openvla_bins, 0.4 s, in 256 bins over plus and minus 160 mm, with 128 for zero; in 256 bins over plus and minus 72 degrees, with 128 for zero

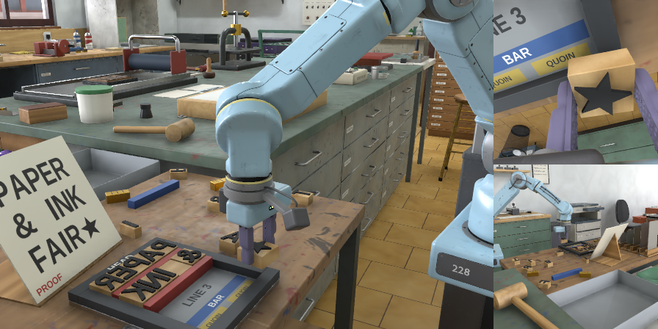R 4 127 678, 1 95 30, 61 -25 75, 41. Base. Camera 388, 0 -95 -30

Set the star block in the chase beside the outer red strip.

105 137 99 127 51 103 124 128 128 128
